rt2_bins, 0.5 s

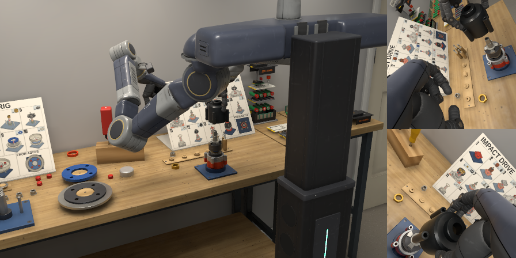R 442 -6 257, -3 0 -100, 98 20 -3, 59, tips 15 11 124, 24 84 126, 6 85 125, -10 43 56, -22 42 51. L 496 205 274, 0 -1 -100, -32 95 -1, 9, tips 18 -30 107, 18 -64 108, 6 -43 74, -10 -40 66, -21 -39 60. Base. Camera -891 692 743, 85 -39 -36, -42 -91 -2

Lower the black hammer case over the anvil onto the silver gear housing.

0 126 136 112 128 128 128 137 129 128 129 128 128 128 128 128 128 128 128 128 128 128 128 128 128 128 128 128 128 232 128 128 128 128 128 128 128 128 128 128 128 128 128 128 128 128 128 128
